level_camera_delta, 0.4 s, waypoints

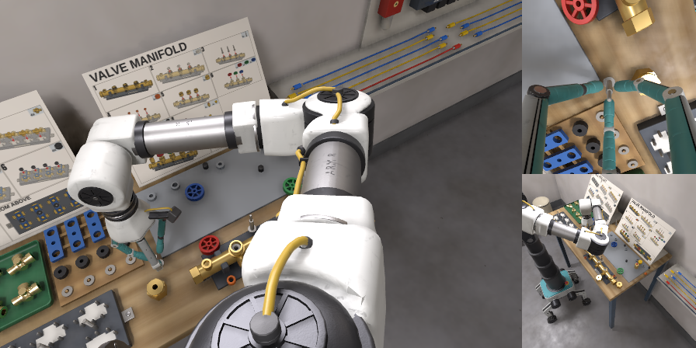R -252 717 309, 0 100 0, -46 0 -89, 18, tips 0 -16 199, 13 7 200, -14 8 199. Base. Camera 769, -3 81 59, 100 3 0

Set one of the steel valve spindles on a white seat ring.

R500504500500500500482t500508500i492495500m505497500 B500500500
